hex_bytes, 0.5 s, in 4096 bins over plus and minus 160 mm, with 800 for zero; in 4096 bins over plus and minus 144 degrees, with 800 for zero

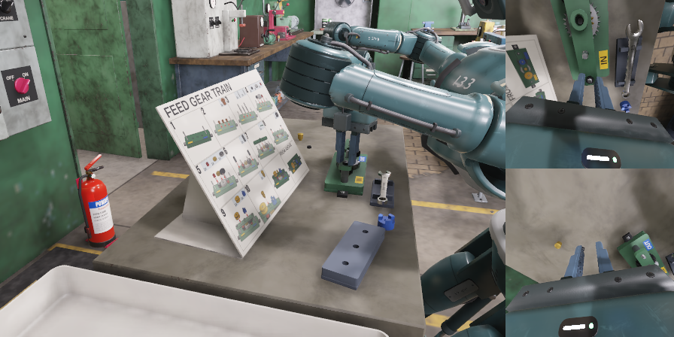R 230 292 1143, -1 100 0, 70 0 -72, 23. L 208 333 838, 0 100 0, 78 0 -63, 19. Base. Camera 1274, -1 39 92, 100 2 0

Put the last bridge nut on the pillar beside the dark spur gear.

5BE673B267FC7FF653C9D5CC8736BC800800800CD6800800800
